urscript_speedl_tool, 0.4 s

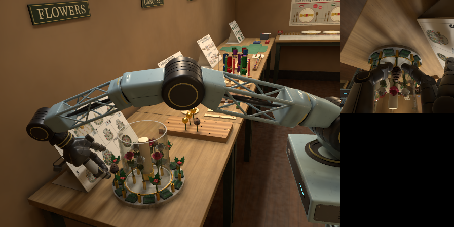R -288 580 812, 50 84 22, -39 -1 92, 20, tips 0 -23 176, 30 121 160, 0 21 179, -30 121 161. Camera 692, -3 41 91, 100 7 0

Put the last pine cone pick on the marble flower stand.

speedl(in_tool([-0.104, 0.089, -0.064, 0.02, 0.00, 0.04]), a=5)
rq_move(219)
set_thumb([0.000, 0.000, 0.000])
set_index([0.000, 0.005, -0.003])
set_middle([0.000, 0.000, 0.000])
set_ring([0.000, 0.004, -0.004])
